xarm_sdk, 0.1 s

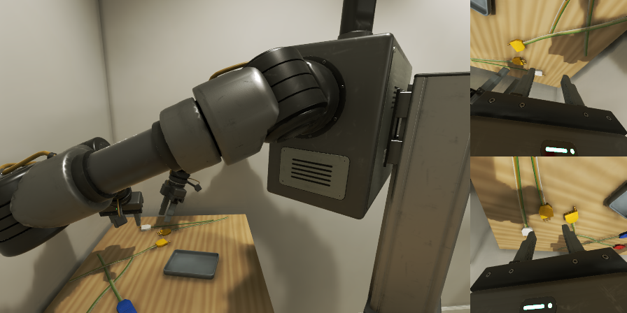R 602 110 76, 11 38 -92, -96 27 -1, 52. L 581 256 117, 37 -29 -88, 61 79 0, 52. Base. Camera -96 552 500, 62 -75 -24, -77 -64 2
right.set_servo_cartesian([602.4, 109.5, 75.6, -179.6, 23.2, -105.6])
right.set_gripper_position(404)
left.set_servo_cartesian([580.6, 256.0, 117.0, -179.8, 28.2, 142.5])
left.set_gripper_position(404)
base.move(0.0, 0.0, 0.0)

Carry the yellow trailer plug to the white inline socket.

right.set_servo_cartesian([602.0, 108.9, 69.9, -179.6, 23.2, -105.6])
left.set_servo_cartesian([580.5, 255.8, 116.9, -179.8, 28.2, 142.4])
base.move(0.2, 0.0, 0.0)
